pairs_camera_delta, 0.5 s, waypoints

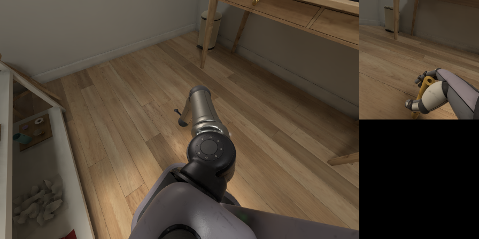R 51 -34 954, -30 3 95, 86 -43 28, 40, tips 12 13 105, 20 65 106, 6 65 105, -8 34 55. Base. Head -55 58. Camera 916, 0 -53 -85

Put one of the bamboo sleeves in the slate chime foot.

position x=+16 y=+1 z=-31 rotation rx=+13.9 ry=-6.1 rz=+3.8 grip=-2 thumb thumb_x=+0 thumb_y=+1 thumb_z=+0 index index_x=+0 index_y=-1 index_z=+0 middle middle_x=+0 middle_y=-1 middle_z=+1 ring ring_x=+0 ring_y=+0 ring_z=+0 | base forward=+0 left=+0 turn_left=+0.0
